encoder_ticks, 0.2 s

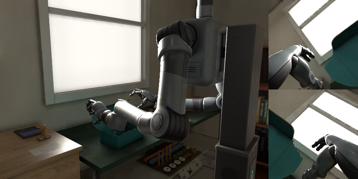R joints -16 7 -14 102 4 10 -1, 568 -194 996, 84 15 -52, 51 9 85, 81, tips 17 -3 124, 28 95 125, 6 96 124, -13 40 66. L joints -18 29 -20 118 95 19 -76, 536 196 996, 84 -8 -53, -53 6 -85, 77, tips 17 -1 124, 28 -95 125, 6 -94 124, -13 -41 66. Torso joints 807. Base. Camera -291 869 1296, 63 -76 -16, -77 -63 0
1863,2124,1888,3211,2092,2163,2041,81,17,-3,124,28,95,125,6,96,124,-13,40,66,1841,2380,1815,3393,3125,2267,1183,77,17,-1,124,28,-95,125,6,-94,124,-13,-41,66,807,0,0,2048

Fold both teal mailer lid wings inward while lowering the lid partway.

1940,2109,1902,3141,2103,2156,2034,81,17,-2,124,28,95,125,6,96,124,-13,40,66,1934,2357,1823,3309,3181,2254,1145,81,16,2,124,28,-96,125,6,-96,124,-13,-41,67,807,0,0,2048
